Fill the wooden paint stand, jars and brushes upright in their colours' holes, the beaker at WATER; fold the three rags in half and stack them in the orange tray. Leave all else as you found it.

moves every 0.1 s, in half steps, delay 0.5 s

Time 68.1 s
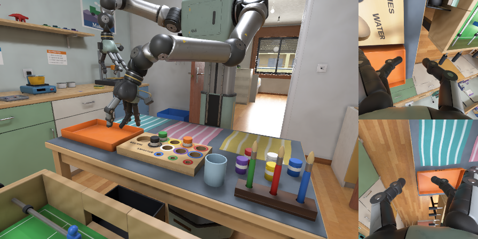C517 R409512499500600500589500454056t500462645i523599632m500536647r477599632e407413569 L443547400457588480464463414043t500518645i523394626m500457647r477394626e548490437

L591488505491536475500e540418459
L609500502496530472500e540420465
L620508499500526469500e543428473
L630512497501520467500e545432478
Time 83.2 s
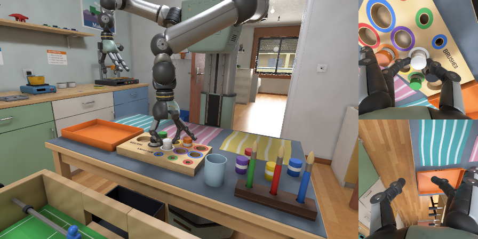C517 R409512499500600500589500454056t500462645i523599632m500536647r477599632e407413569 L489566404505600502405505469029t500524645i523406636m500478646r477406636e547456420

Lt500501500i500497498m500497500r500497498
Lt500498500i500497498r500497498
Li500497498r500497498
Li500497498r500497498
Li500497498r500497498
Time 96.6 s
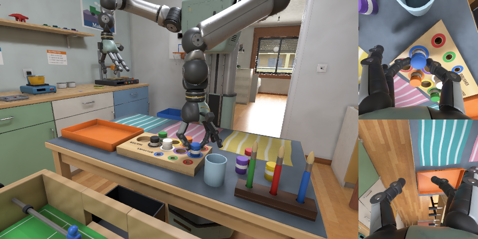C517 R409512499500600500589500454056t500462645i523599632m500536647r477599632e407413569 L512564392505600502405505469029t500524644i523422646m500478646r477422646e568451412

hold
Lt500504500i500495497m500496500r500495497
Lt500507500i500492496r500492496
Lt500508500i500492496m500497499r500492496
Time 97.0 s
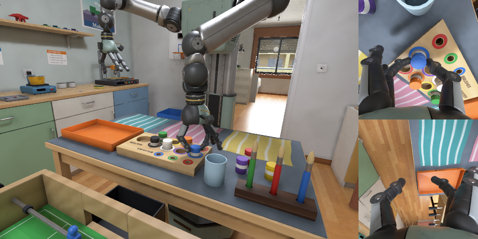C517 R409512499500600500589500454056t500462645i523599632m500536647r477599632e407413569 L512566392505600502405505469029t500524644i523422646m500478646r477422646e568452412

Li500492496m500496499r500492496
Lt500501500i500492495m500496500r500492495
Lt500498500m500497501
Li500497498m500499501r500497498
Lm500500501
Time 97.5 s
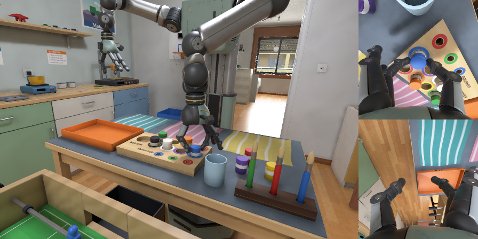C517 R409512499500600500589500454056t500462645i523599632m500536647r477599632e407413569 L512566392505600501405505469034t500527644i523418643m500476646r477418643e568453412

hold
Li500497498r500497498
Li500497498r500497498
Li500497498r500497498
L502496502t500503500i500496496m500498500r500496496
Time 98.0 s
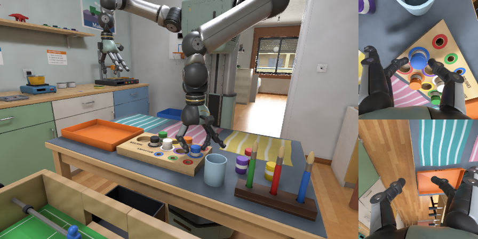C517 R409512499500600500589500454056t500462645i523599632m500536647r477599632e407413569 L512567392505600502405505469041t500530644i523409639m500471646r477409639e568453412

L502490502t500506500i500496496m500494500r500496496
L502482502i500495496r500495496
L502470502i500495496r500495496
L504460501i500495496r500495496
L521454494i500496496r500496496
L544456485i500497497r500497497
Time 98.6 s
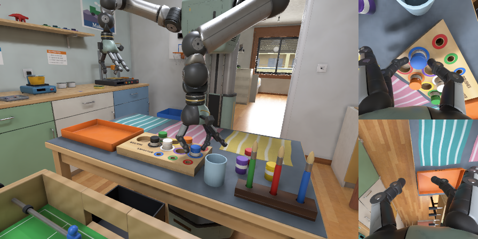C517 R409512499500600500589500454056t500462645i523599632m500536647r477599632e407413569 L512566392505600502405505469041t500530644i523405635m500472646r477405635e568453412

L568474475i500497497r500497497
L583492468i500497498r500497498
L593498466e560490496
L593498464i500497497r500497497e559486500
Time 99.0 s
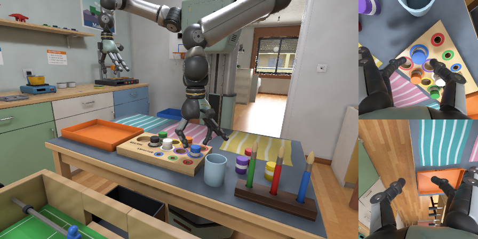C517 R409512499500600500589500454056t500462645i523599632m500536647r477599632e407413569 L513561392505600501405505469051t500535644i523401632m500466646r477401632e570449411

L589498467
L591498467
L591498467
L589500465
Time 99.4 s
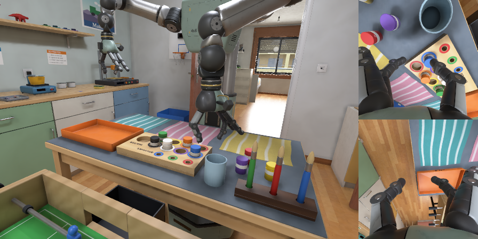C517 R409512499500600500589500454056t500462645i523599632m500536647r477599632e407413569 L525555387505600501405505469052t500535644i523401632m500466646r477401632e582445409

L583502468
L574504474
L552516483
L531528491
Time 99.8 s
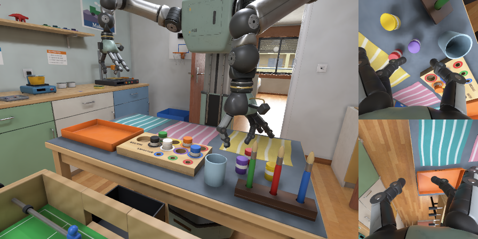C517 R409512499500600500589500454056t500462645i523599632m500536647r477599632e407413569 L545555379505600501405505469052t500535644i523398629m500466646r477398629e596442410

L513526495
L504518499
L500508502
hold
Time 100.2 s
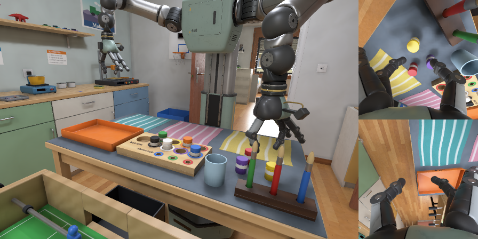C517 R409512499500600500589500454056t500462645i523599632m500536647r477599632e407413569 L562555371505600501405505469052t500535644i523398629m500466646r477398629e606442412

hold
hold
hold
hold
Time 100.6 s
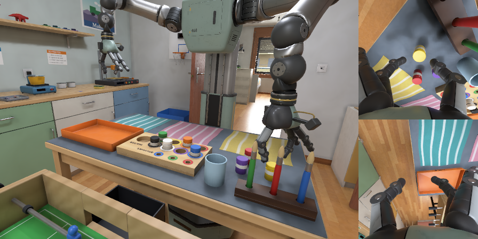C517 R409512499500600500589500454056t500462645i523599632m500536647r477599632e407413569 L566561370505600502405505469052t500535644i523398629m500466646r477398629e606445412

L498498502
hold
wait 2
L500500502
L500504502
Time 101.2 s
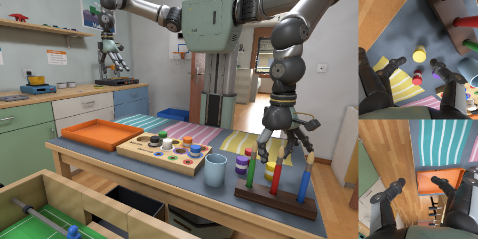C517 R409512499500600500589500454056t500462645i523599632m500536647r477599632e407413569 L566561370505600501405505469052t500535644i523398629m500466646r477398629e606445412

L500510502
L501514504
L501516504
L500518502
L500518502
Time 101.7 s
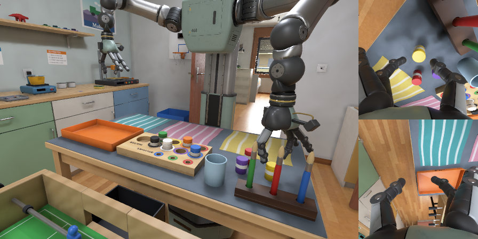C517 R409512499500600500589500454056t500462645i523599632m500536647r477599632e407413569 L566562370505600501405505469052t500535644i523398629m500466646r477398629e606445412

L500516502
L500510502
L500504502
hold
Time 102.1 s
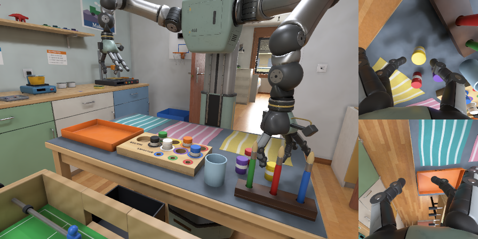C517 R409512499500600500589500454056t500462645i523599632m500536647r477599632e407413569 L566565370505600501405505469052t500535644i523398629m500466646r477398629e605447412

hold
Lt500499500m500501500
Lt500495500m500505500
Lt500492500m500508500
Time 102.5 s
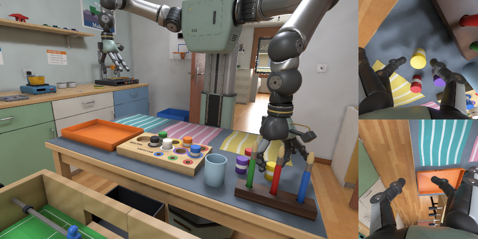C517 R409512499500600500589500454056t500462645i523599632m500536647r477599632e407413569 L566568370505600502405505469052t500535644i523398629m500466646r477398629e603449412

Lt500489500m500511500
Lt500489500m500512500
Lt500498500m500503500
Lt500495499i500503503m500509498r500503503
Lt500491497i500506505m500516494r500506505
L500500502t500488496i500506505m500518493r500506505
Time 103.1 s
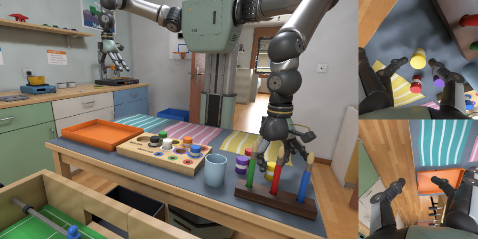C517 R409512499500600500589500454056t500462645i523599632m500536647r477599632e407413569 L566569370505600501405505469041t500530645i523398629m500472646r477398629e603449412

Lt500486496i500506505m500519493r500506505
Li500506505m500518494r500506505
Li500507505r500507505
Li500506504r500506504
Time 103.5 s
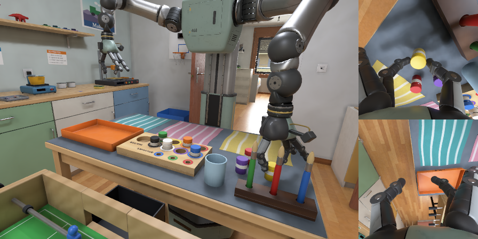C517 R409512499500600500589500454056t500462645i523599632m500536647r477599632e407413569 L566568370505600501405505469030t500525645i523399630m500478646r477399630e603449412

hold
L500492502t500488496i500505503m500519493r500505503
L500484502i500505503r500505503
L500472502
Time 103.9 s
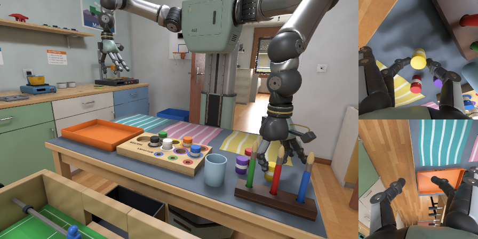C517 R409512499500600500589500454056t500462645i523599632m500536647r477599632e407413569 L566569370505600501405505469028t500524644i523406636m500478646r477406636e603449412

L502462502i500504502r500504502
L502450502
L497442505
L479442515i500503501r500503501e499470496
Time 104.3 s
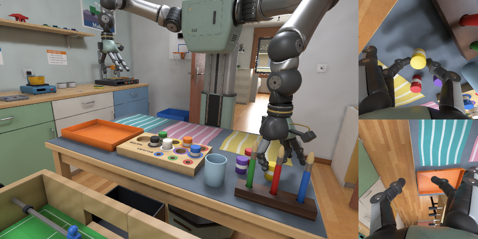C517 R409512499500600500589500454056t500462645i523599632m500536647r477599632e407413569 L566568370505600501405505469028t500524644i523413641m500478646r477413641e603449412

L463450526e489470496
L445470538i500503501r500503501e476486493
L434490546i500503501r500503501
L430500547
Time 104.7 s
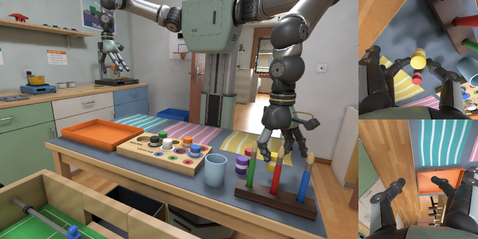C517 R409512499500600500589500454056t500462645i523599632m500536647r477599632e407413569 L566559370505600501405505469028t500524644i523417643m500478646r477417643e607445412

L428498548
L428498548
L430498547
L430498547
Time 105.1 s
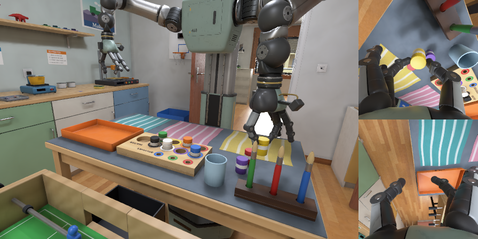C517 R409512499500600500589500454056t500462645i523599632m500536647r477599632e407413569 L556551376505600501405505469028t500524644i523421644m500478646r477421644e606440412

L430498547
L430498547
L428498548e434502499
L430498547
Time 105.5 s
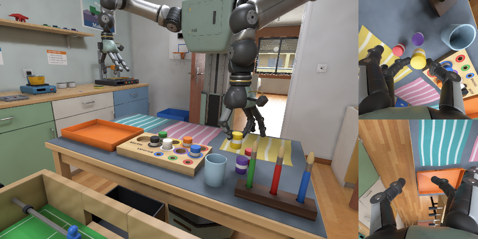C517 R409512499500600500589500454056t500462645i523599632m500536647r477599632e407413569 L541551386505600501405505469028t500524644i523422645m500478646r477422645e598441410

L430498547
L430498547
L432498547
L432498547
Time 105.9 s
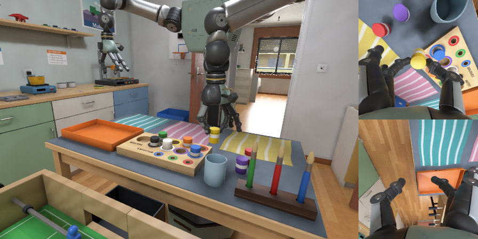C517 R409512499500600500589500454056t500462645i523599632m500536647r477599632e407413569 L526551396505600501405505468028t500524644i523422645m500478646r477422645e587442409

L436500544
L444512536
L459524527
L481532516
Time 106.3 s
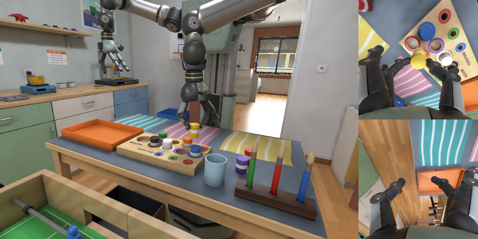C517 R409512499500600500589500454056t500462645i523599632m500536647r477599632e407413569 L510551406505600501405505469028t500524644i523422645m500478646r477422645e573443410

L495534505
L502526502
L504516499
L502506500
